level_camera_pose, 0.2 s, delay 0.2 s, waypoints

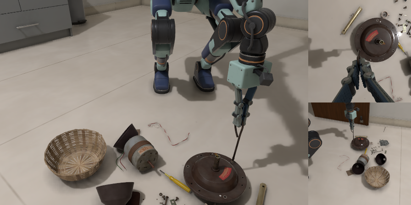R 257 421 583, 1 100 -5, -92 -1 -39, 4. Camera 636, 0 53 85, 100 0 0
R564605396501600495408499461004

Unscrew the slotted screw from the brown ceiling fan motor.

R566604396497600496408499539000
